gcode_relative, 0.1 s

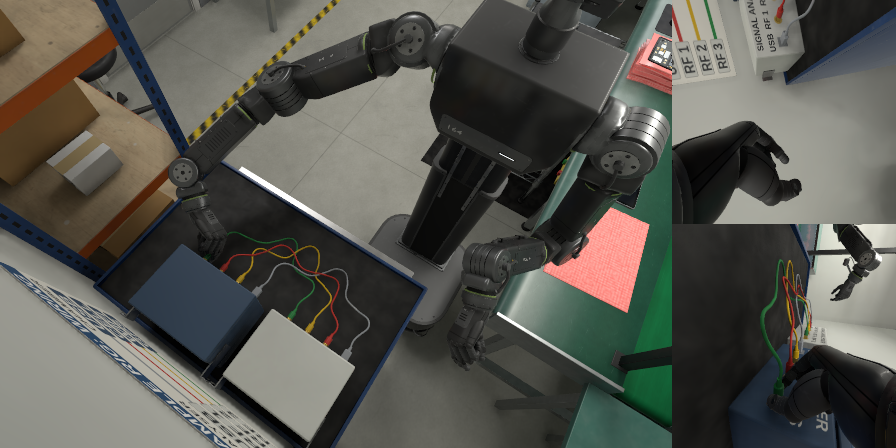R 594 -410 58, 77 14 -63, -17 98 0, 3, tips 17 29 104, 13 52 106, 5 38 52, -8 36 47, -18 35 43. L 467 207 134, 35 74 -57, -91 42 0, 13, tips 13 -21 104, 12 -57 106, 5 -36 62, -8 -33 56, -18 -33 49. Base. Camera 713 19 958, -37 -23 -90, -56 83 3

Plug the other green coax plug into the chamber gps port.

T1 G91 G1 X-5.7 Y0.4 Z5.8 A0.0 B0.2 C0.0 S6.0
T1 M100 (index) -0.3 2.3 0.2
T2 G91 G1 X0.0 Y0.0 Z0.0 A0.0 B0.0 C0.0 S12.6
